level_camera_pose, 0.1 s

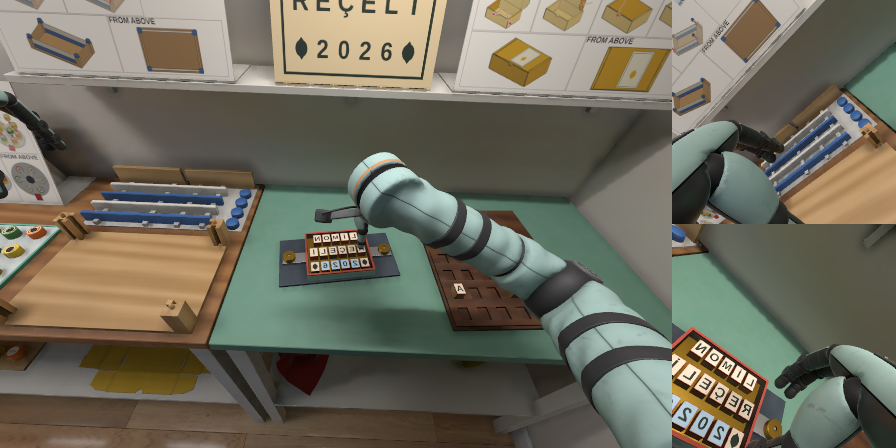R 60 376 363, -1 100 1, 9 -1 100, 50, tips 13 8 104, 20 71 106, 6 71 105. L -352 181 273, 0 100 0, 13 0 -99, 81, tips 13 10 103, 18 -89 104, 3 -90 105. Base. Camera 509, 2 70 71, 100 -3 0
R515594341499600501509499600050t500500500i500500500m500500500 L412545318500600500513500401081t500500500i500500500m500500500 B500500500

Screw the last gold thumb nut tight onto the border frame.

R524592340500600500494500600050m499501500
